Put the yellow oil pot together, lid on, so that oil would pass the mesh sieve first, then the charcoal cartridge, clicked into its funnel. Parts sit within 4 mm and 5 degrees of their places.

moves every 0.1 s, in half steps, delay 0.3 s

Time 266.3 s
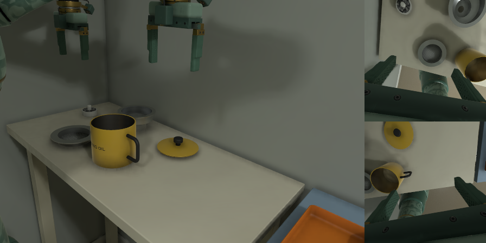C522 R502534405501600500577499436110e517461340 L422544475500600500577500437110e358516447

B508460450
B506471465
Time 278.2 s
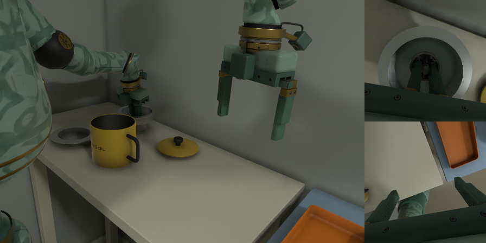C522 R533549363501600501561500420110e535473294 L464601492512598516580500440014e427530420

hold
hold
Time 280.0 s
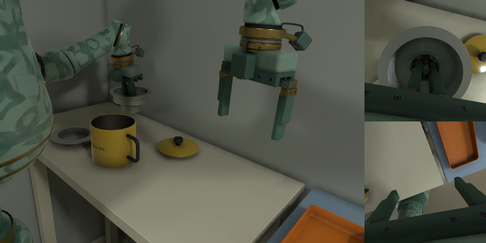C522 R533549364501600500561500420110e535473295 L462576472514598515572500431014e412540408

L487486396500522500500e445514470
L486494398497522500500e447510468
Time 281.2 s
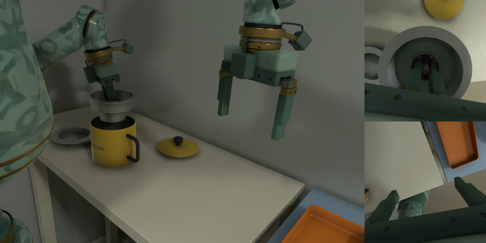C522 R533549364501600500561500420110e535473295 L457569433518598510550500413014e390546396

L500546500502502501500e489500484
L500546500e488500486
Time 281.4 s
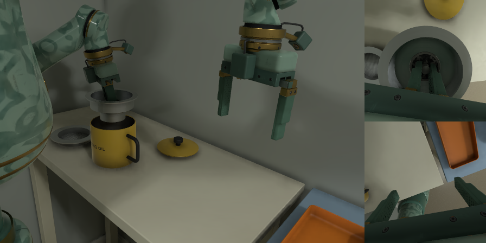C522 R533549364501600500561500420110e535473295 L457570433518598510550500413014e390546396

L498540499500500500500e488500493
L498532499e487500498
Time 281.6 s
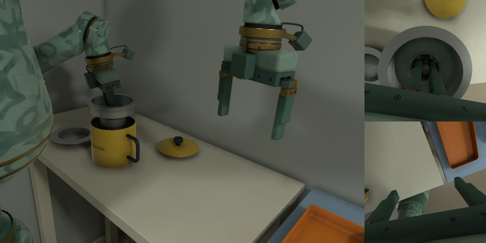C522 R533549364501600500561500420110e535473295 L457574433517598510550500413014e389546396

L498528499e492500494
L498526499e496500489
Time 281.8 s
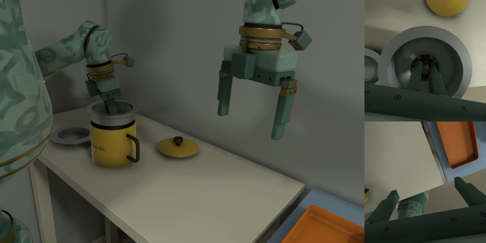C522 R533549364501600500561500420110e535473295 L457579433517598510549501413014e388546394

L498524499e495500494
L500522500e493500502
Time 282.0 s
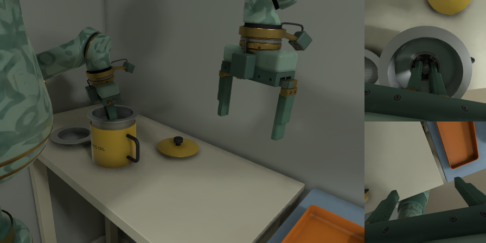C522 R533549364501600500561500420110e535473295 L457583433517598510549500413014e386546394

Le495500504
hold
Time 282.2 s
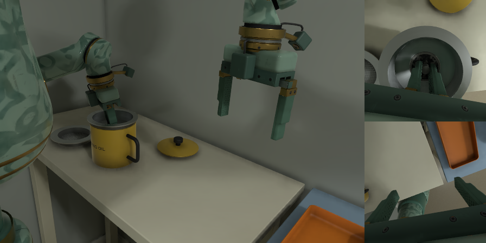C522 R533549364501600500561500420110e535473295 L457585433517598510549500413014e386546393

L498500499
hold
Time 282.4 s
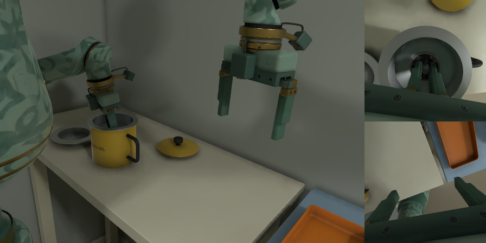C522 R533549364501600500561500420110e535473295 L457588433517598510549500413014e386546393

L500500500500500500518
hold
hold
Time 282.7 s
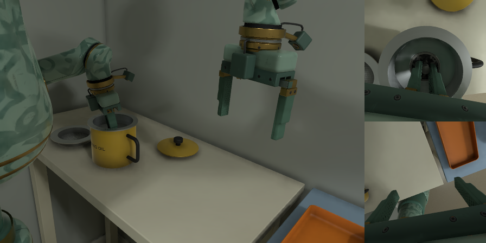C522 R533549364501600500561500420110e535473295 L457588433517598510549500413014e385546393

L498500499
hold
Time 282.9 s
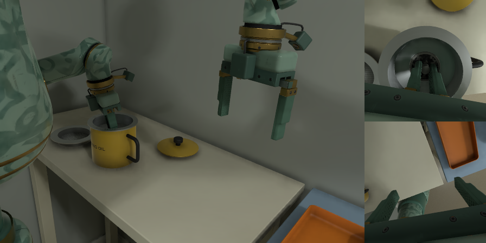C522 R533549364501600500561500420110e535473295 L457588433517598510549501413029e385546393

hold
hold
L500484500
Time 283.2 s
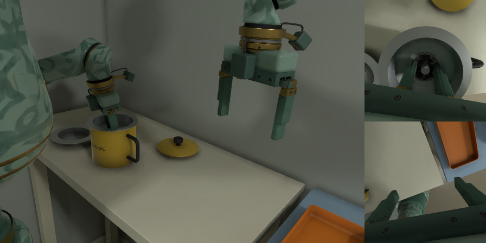C522 R533549364501600500561500420110e535473295 L457588433517598510549501413032e385546393

L499464502
L499434502e499502539
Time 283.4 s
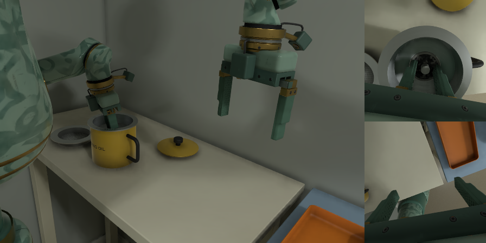C522 R533549364501600500561500420110e535473295 L457588433517598510549501413032e385546393

L492418504500498500514e496502559
L466428522500486500500e480500555
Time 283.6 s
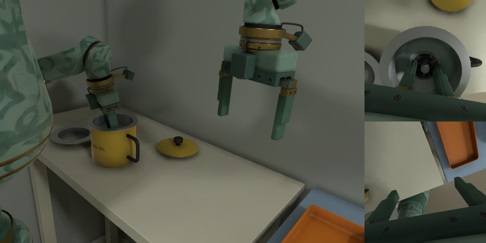C522 R533549364501600500561500420110e535473295 L457586433517598510549501413032e385546393

L436454542500476500500e460498538
L415478554499468502500e447496515
